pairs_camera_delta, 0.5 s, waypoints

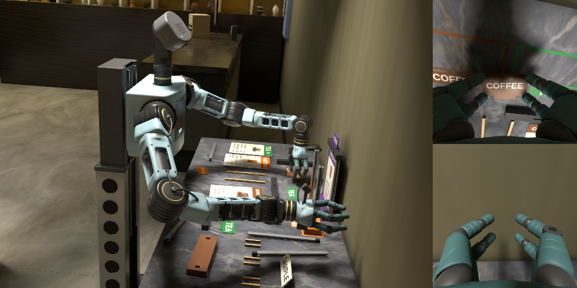R 362 213 1302, 99 11 -8, -11 32 -94, 33, tips 18 -25 130, 19 25 131, -19 25 131, -19 -25 131. L 341 128 1905, -5 94 34, 5 34 -94, 57, tips 19 36 119, 19 -37 119, -19 -36 119, -19 37 119. Base. Camera 782, 5 -94 -34

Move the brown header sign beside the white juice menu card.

R: position x=+0 y=+0 z=+0 rotation rx=+0.2 ry=+0.1 rz=-0.4 grip=+1 thumb thumb_x=+0 thumb_y=+0 thumb_z=+0 index index_x=+0 index_y=+1 index_z=+0 middle middle_x=+0 middle_y=+0 middle_z=+0 ring ring_x=+0 ring_y=+0 ring_z=-1 | L: position x=-50 y=-25 z=+52 rotation rx=-0.3 ry=+8.9 rz=+0.8 grip=-15 thumb thumb_x=+0 thumb_y=-7 thumb_z=-1 index index_x=+0 index_y=+12 index_z=-3 middle middle_x=+0 middle_y=+12 middle_z=-2 ring ring_x=+0 ring_y=-12 ring_z=-3 | base forward=+0 left=+0 turn_left=+0.0
